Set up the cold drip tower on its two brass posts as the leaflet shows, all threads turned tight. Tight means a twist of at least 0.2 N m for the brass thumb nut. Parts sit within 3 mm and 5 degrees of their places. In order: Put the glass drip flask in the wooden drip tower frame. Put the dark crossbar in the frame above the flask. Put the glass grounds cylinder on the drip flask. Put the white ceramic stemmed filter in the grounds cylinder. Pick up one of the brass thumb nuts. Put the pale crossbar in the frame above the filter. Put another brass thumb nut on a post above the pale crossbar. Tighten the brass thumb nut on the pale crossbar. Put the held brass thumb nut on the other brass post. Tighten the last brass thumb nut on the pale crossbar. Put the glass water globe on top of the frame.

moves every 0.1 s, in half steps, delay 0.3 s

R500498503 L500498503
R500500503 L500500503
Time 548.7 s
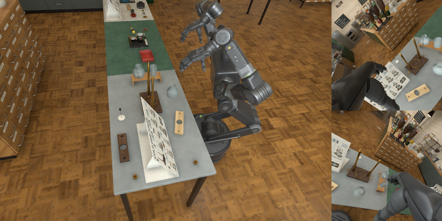C549 R549658540500600500400500504096t515488623i521606624m504606625r487607622l472604602e571636614 L543652459500600500600500496096t515512623i521394624m504394625r487393622l472396602e616650417

hold
Re500490503 Le503492495
R500500503e501482507 Le508486491
R500500503e502476509 L500500503e508480488
Re502476509 Le507480486
Re502472509 Le508478485
Re502468509 Le511472485
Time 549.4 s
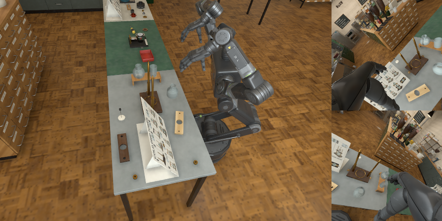C549 R549658540500600500400500504096t515488623i521606624m504606625r487607622l472604602e571633615 L543652459500600500600500496096t515512623i521394624m504394625r487393622l472396602e617647416

Re502466509 Le510470484
Re502464509 Le510470484
Re501462507 Le510470484
Re502462506 Le510468484
Re502462506 Le508470485
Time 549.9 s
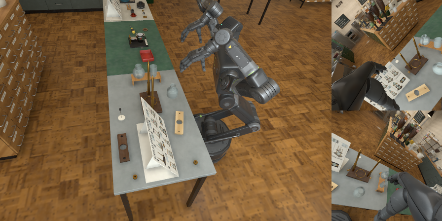C549 R549658540500600500400500504096t515488623i521606624m504606625r487607622l472604602e572625617 L543652459500600500600500496096t515512623i521394624m504394625r487393622l472396602e619641412

Re501464504 L498498501e506472485
Re500464503 Le504472486
Re498464501 Le504472486
R500498503e498464501 Le504472486
Re497468500 L498498504e504476489
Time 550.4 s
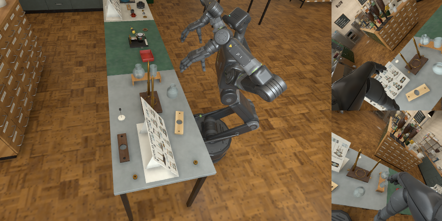C549 R549658540500600500400500504096t515488623i521606624m504606625r487607622l472604602e572616618 L543652459500600500600500496096t515512623i521394624m504394625r487393622l472396602e621634409

Re497474500 Le502480490
Re497478500 Le502484493
R498498501 L500496503
R498496501e499488498 Le502492496
Re499492498
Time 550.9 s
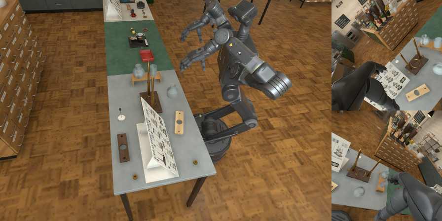C549 R549658540500600500400500504096t515488623i521606624m504606625r487607622l472604602e572609618 L543652459500600500600500496096t515512623i521394624m504394625r487393622l472396602e622628406

hold
hold
hold
hold
hold
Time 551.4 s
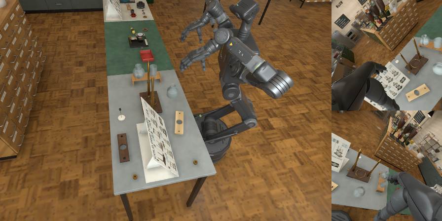C549 R549658540500600500400500504096t515488623i521606624m504606625r487607622l472604602e572607618 L543652459500600500600500496096t515512623i521394624m504394625r487393622l472396602e622626406

Lr500502500
Li501500500m501500500r500520501l501508504
Li502500500r501551487l503537506
Li502500500m502500500r502561457l507561486
Lr502540448l506551460
Lr502513465l504524457
Lr501501488l501504475
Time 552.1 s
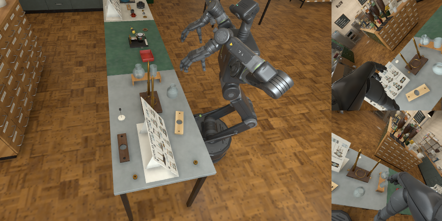C549 R549658540500600500400500504096t515488623i521606624m504606625r487607622l472604602e572607618 L543652459500600500600500496096t515512623i523395624m505394625r488448605l475437606e622626406

hold
L500500500t500498501i500506501m500503500r500499496l500499495
L504508486500506500500t500492501i500511501m500508500
L509522474500512500500t500489501i500507500m500512500
L512544467500520500500t500493501i501505500m500510500
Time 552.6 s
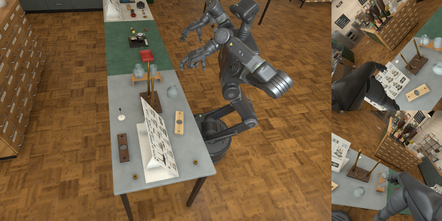C549 R549658540500600500400500504096t515488623i521606624m504606625r487607622l472604602e572607618 L544652459500600500600500496096t515511623i523399625m506396625r490460567l479461561e622626405

L511562470500524500500t500495500i501503500m500505500
L503578487499528498500t500496500i500503500m500501500
L488590520497530500500t500488501i499507501m500504500r500500498l500500498
L476596549497530500500t500499500i500502500m500501500r500501500l500500499
L468594568497526500500i500499500e503474503
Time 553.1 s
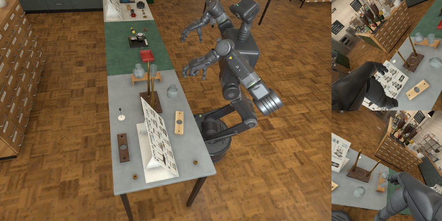C549 R549658539500600500400500504096t515488623i521606624m504606625r487607622l472604602e572607618 L546663452500600501598501480078t515500624i524407625m506407625r490460566l479461560e615653396

L468582574499520498500r500500501l500500501e536374512
L470572577497516500500
L469570581501514502500
L464572585501512502500
L465576589501512502500
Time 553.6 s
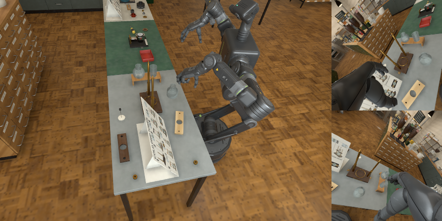C549 R549658540500600500400500504096t515488623i521606624m504606625r487607622l472604602e572608619 L540685466501600499592499461075t515498625i524408626m506408625r490460566l478461559e612645398

L469576594501512502500
L474576597503510500500
L478576602503510500500
L480576600503508500500
L482574601503506503500
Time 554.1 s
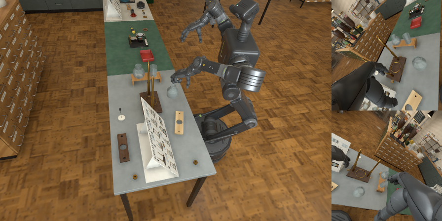C549 R548658540500600500400500504096t515488623i521606624m504606625r487607622l472604602e572607618 L532704487501600498588499452076t515499624i523408626m506408625r490460566l478461560e589622414

L484576602503504503500
L486574602
L486572602503504500500e396592571
L491556583e424600540
L497530547e460574515
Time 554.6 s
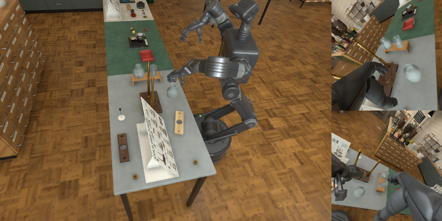C549 R548658540500600500400500504096t515488623i521606624m504606625r487607622l472604602e572607618 L528722510500600499585499448076t515499624i523408626m506408625r490460566l478461560e558629433

Le488528502
hold
hold
hold
hold
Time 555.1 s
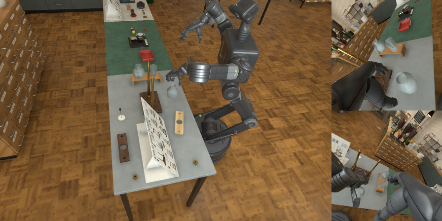C549 R548658540500600500400500504096t515488623i521606624m504606625r487607622l472604602e572608618 L527730520500600500584500446076t515499624i523408626m506408625r490460566l478461560e548642439

hold
hold
L501496502
hold
hold
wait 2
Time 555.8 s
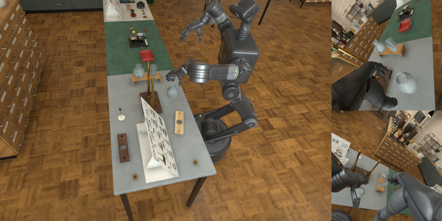C549 R548658540500600500400500504096t515488623i521606624m504606625r487607622l472604602e572607618 L527730521500600500584500446076t515499624i523408626m506408625r490460566l478461560e548642439

Rr500499500
Ri501500500m501500500r500480501l501492504
Ri502500500m502500500r501448487l503463506
Ri502500500r502438457l507439486
Rr502461448l506449460
Rr502488463l504476457
Rr501499488l500497472
Rr500500498l500500492
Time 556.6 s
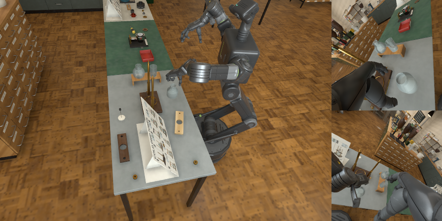C549 R548658540500600500400500504096t515488623i523605624m506606625r489540582l478542588e572607618 L527730521500600500584500446076t515499624i523408626m506408625r490460566l478461560e548642439

R501502502t500502501i500494501m500497500r500500497l500500496 L502498499
R494514502500494500500t500508501i500489501m500492500 L503494485
R483530504500488500500t500511501i500493500m500488500 L505488465
R470554504500478500500t500507501i501495500m500490500 L507480434
R459576503500472500500t500505500i501497500m500495500 L508474410
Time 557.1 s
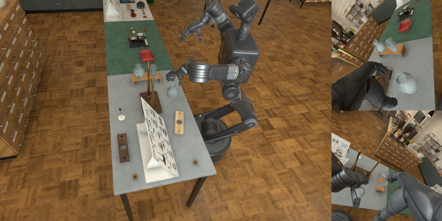C549 R548659540500600500400500503094t515491624i523599625m506603625r490540567l478539560e571608618 L527729520500600500584500446076t515499624i523408626m506408625r490460566l478461560e549642438

R454594502500470500500t500504500i500496500 L510470393e595472408
R456602500498474501500t500513501i499493501m500495500r500501498l501501498 L507468387e609466412
R461604496498478501500t500502500i500499500m500499500r500501500l500501500 L509464386500498500500e618474420
R467608491498484501500t500498500i500502500 L510462387500494500500e627500418
R473610483498490501500r500500501l500500501 L511458389499492498500e634524420
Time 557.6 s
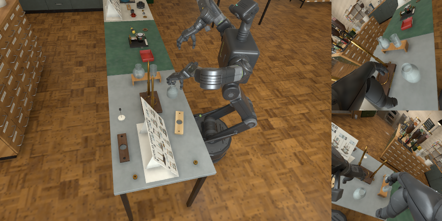C549 R539675540500600501401501484076t515501625i524592625m506593625r490540566l479539560e562621624 L529724501500600500584500446076t515499624i523408626m506408625r490460566l478461560e567637419

R479608481i500501500 L513456390497490500500
R485594482500496500500e464546473 L511458407497490500500
R487580485500496500500 L511462423499488498500
R490568488498494501500 L509464433499488498500
R491570489498492501500 L508462438499486498500e554684481
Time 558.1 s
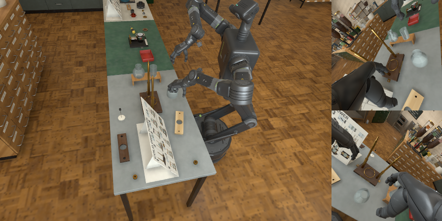C549 R532704536500600500404500474075t515502625i524592626m506592625r490540566l479539560e552635620 L531714472499600501588501452076t515499624i523408626m506408625r490460566l478461560e599645400

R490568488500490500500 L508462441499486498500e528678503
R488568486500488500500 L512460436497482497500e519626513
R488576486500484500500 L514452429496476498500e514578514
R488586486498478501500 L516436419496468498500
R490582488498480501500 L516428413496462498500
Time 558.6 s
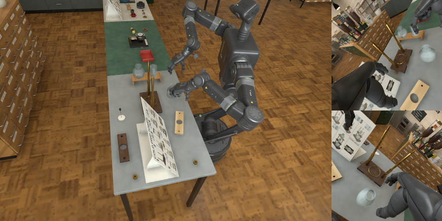C549 R529721533501600500406501466075t515502625i524592626m506592625r490540566l479539560e547646616 L533706457499600502593501462076t515499624i523408626m506408625r490460566l478461560e611682397

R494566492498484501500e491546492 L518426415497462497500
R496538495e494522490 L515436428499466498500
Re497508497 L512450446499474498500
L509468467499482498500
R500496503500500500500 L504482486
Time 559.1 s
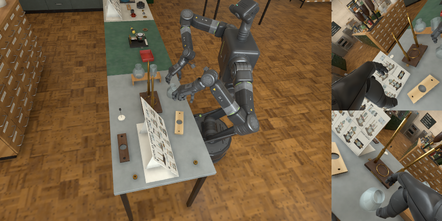C549 R527737530500600500411500454075t515502625i524592626m506592625r490540566l479539560e544657614 L536692440499600501599501486076t515499624i523408626m506408625r490460566l478461560e612688399

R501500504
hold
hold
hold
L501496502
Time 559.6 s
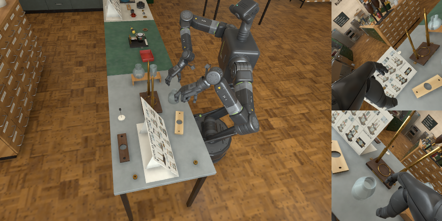C549 R527738530500600500411500454075t515502625i524592626m506592625r490540566l479539560e544658614 L537687434500600501600500496076t515499624i523408626m506408625r490460566l478461560e612687398

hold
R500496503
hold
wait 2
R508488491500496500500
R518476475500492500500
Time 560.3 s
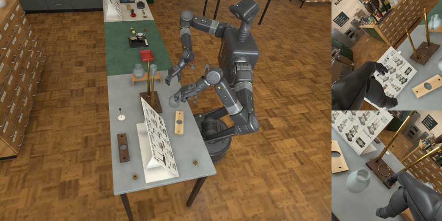C549 R527738530500600500411500454075t515502625i524592626m506592625r490540566l479539560e544657614 L537686434500600501600500496076t515499624i523408626m506408625r490460566l478461560e612687398

R521468444500484500500
R519470417500476500500e486478433
R512486399500470500500e484488415
R508502400498468501500e486502418
R505528434500476500500e489522444
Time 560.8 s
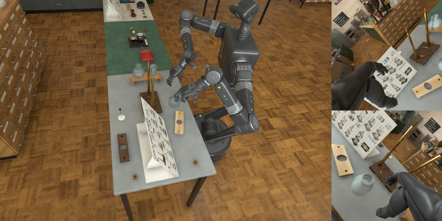C549 R530734521500600500416500445075t515502625i524592626m506592625r490540566l479539560e542655607 L537686434500600500600500496076t515499624i523408626m506408625r490460566l478461560e612687398

R501526470
R502526496497496500500
R503514503
hold
R500498503500500500500
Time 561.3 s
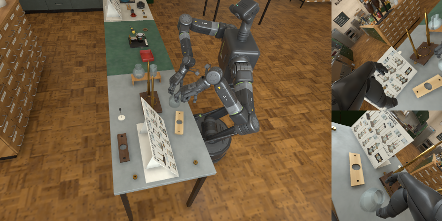C549 R531738506500600500426500432075t515502625i524592626m506592625r490540566l479539560e540658595 L537686434500600500600500496076t515499624i523408626m506408625r490460566l478461560e612686398

hold
hold
R498508501t500503500i500496500m501495500
R498520501
R498534501i500496500m500495500
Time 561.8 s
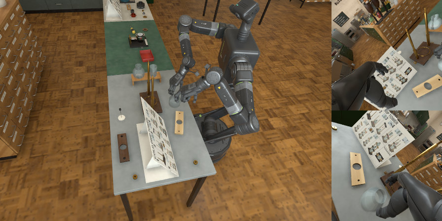C549 R531738506500600500426500432075t515502625i524592626m506592625r490540566l479539560e540658596 L537687434500600501600500496076t515499624i523408626m506408625r490460566l478461560e612687398

R501540502501500502500t500503500i500496500m500495500
R501536502i500496500m500495500
R501528502t500503500i500495500m500495500
R500514503t500503500i500495500m500495500
Rt500503500i500495500m500495500
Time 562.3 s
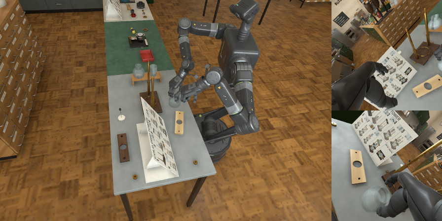C549 R530746506499600501427500432063t515506625i523585625m506583625r490540566l479539560e540664595 L537686434500600501600500496076t515499624i523408626m506408625r490460566l478461560e612687398

Rt500503500i500495500m500495500
Rt500503500i500495500m500495500
Rt500504500i500495500m500495500
Rt500504500i500495500m500499500
Rt500504500i500495500m500501500
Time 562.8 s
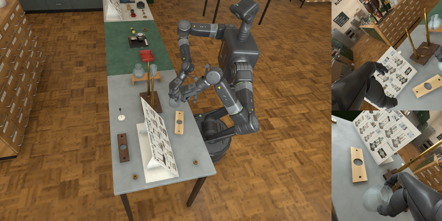C549 R530748506499600500426500432051t515511625i523577626m506576626r490540566l479539560e540666594 L537686434500600500600500496076t515499624i523408626m506408625r490460566l478461560e612687398

Rt500505500i500494500
Rt500505500i500500499
Rt500504499i500497499m500497499
Rt501512498i499493498m500493498r500500498l500500498
Rt501519496i499488498m500490497r500500497
Rt501521496i499487498m499490498l501500497
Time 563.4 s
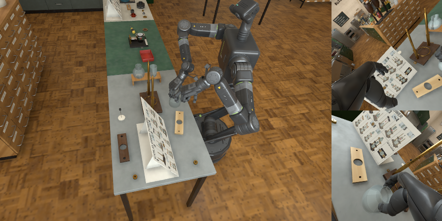C549 R530748506499600501426500432044t515516625i524574625m506576625r490540566l479539560e540666594 L537686434500600501600500496076t515499624i523408626m506408625r490460566l478461560e612687398

Rt501522496i499487498m499490498r500500497
Rr500500497l501501498
Rt501519497i498489498m500492498r500500497l500500498
Rt501516497i498491498m500494498r500500497l500500498
Rr500500497l500500498
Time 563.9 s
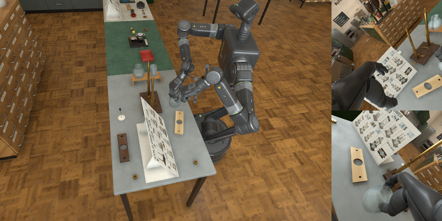C549 R530748506499600500426500432040t515517624i524572626m506573625r490540562l479540556e540666595 L537686434500600501600500496076t515499624i523408626m506408625r490460566l478461560e612687398

R501496502l500501498e499490496
R500482503r500501498l500501498
R498464501
R486440502500504500500t502517497i499490498r499501498l500501498
R469428503500510500500r499501499
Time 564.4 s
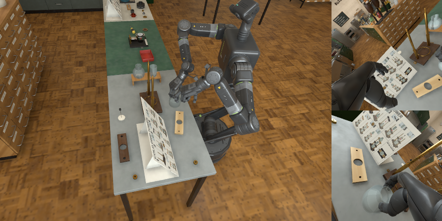C549 R530748506499600500426500432041t515516624i523572626m506573625r491540558l479540553e539665594 L537687434500600501600500496076t515499624i523408626m506408625r490460566l478461560e612687398

R437436503500520500500e503456495
R409458500500528500500t501519497i499489498m500492498r500502499e502474483
R392478499499534498500t501522495i499488497m500491497e500490472
R387484498500536500500t501523495i499487497e499504467
R388492500500536500500e498512460
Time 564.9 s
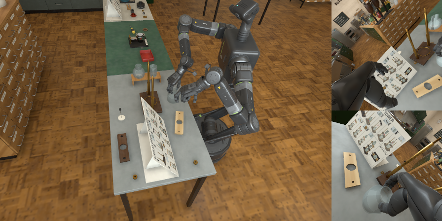C549 R522735506499600501421500439041t515516624i524572626m506573625r490542556l478542551e540656594 L537686434500600500600500496076t515499624i523408626m506408625r490460566l478461560e611687398

R391496497498536501500
R398504496500534503500e498548457
R408514496500530503500e498576457
R439528499501518502500e501580470
R470532499498508501500e502564480
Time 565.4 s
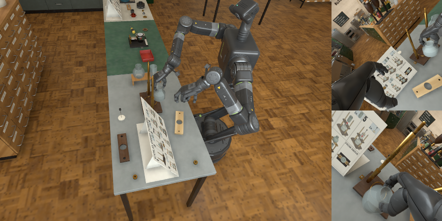C549 R495733505501600500406501465040t515517624i524571626m506573625r490543556l478542551e540660586 L537686434500600500600500496076t515499624i523408626m506408625r490460566l478461560e612687398

R493524501t503522495e502540493
R501508502500500503500
hold
hold
R503496500
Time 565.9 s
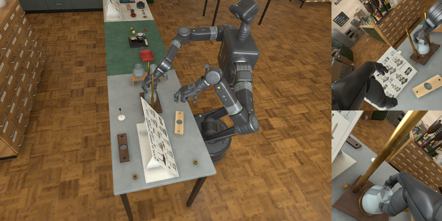C549 R484739505500600500403500476040t515517624i524571626m506573625r490543556l478542551e540673582 L537687434500600500600500496076t515499624i523408626m506408625r490460566l478461560e612686398

hold
hold
hold
hold
R503506503497502500500
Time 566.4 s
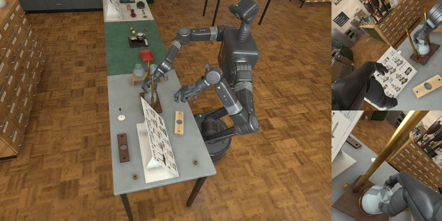C549 R484739505500600501403500476040t515517624i524572626m506572625r490543556l478542551e540673582 L537687434500600501600500496076t515499624i523408626m506408625r490460566l478461560e612687398

R503514503e503524503
R504520505e503532500
R503516503e503528497
R501508502
hold
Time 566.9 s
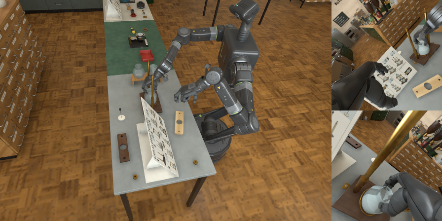C549 R484741505500600499403500476040t515517624i524572626m506572625r490543556l478542551e540676583 L537687434500600501600500496076t515499624i523408626m506408625r490460566l478461560e612687398

hold
hold
R501500502t501511499i499494499m500496499
Rt501500500i500500501m500499500e503510500
Rt500499500i500501500m500501500
Rt500499500i500502500m500502500
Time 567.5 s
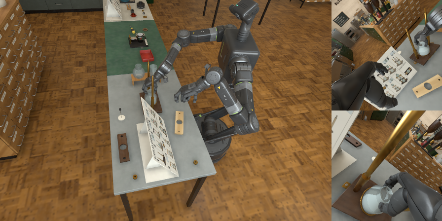C549 R484743505500600499403500477041t515516624i524571626m506572625r490543556l478542551e540678582 L537686434500600500600500496076t515499624i523408626m506408625r490460566l478461560e612687398

Rt500499500m500502500
Rt500498500i500503500m500503500
Rt500493500i500510500m500508500r500498504l500499503
Rt500493500i500511499m500510500r500499503
Rt500497500r500498507l501498506
Rr500500504
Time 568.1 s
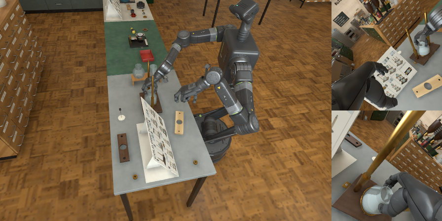C549 R484743505500600499403500476048t515513624i524575626m506576625r490543556l478542551e541679583 L537687434500600501600500496076t515499624i523408626m506408625r490460566l478461560e612687398

Rr500500504l500500503
Rr500500502l500500502
Rr500500502l500500502
R501496502e503512500
Rr500499501e504516502
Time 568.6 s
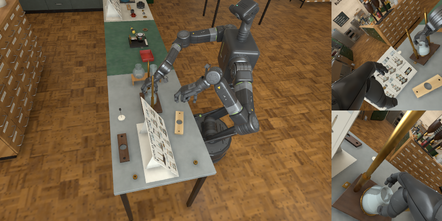C549 R484743505500600499403500477062t515508624i524585625m506585625r490541564l478540558e541679583 L537687434500600501600500496076t515499624i523408626m506408625r490460566l478461560e612687398

Rr500499501
R501488502e503512500
R506470501e501506502
R516446494e498488504
R534420485498498501500e493466501
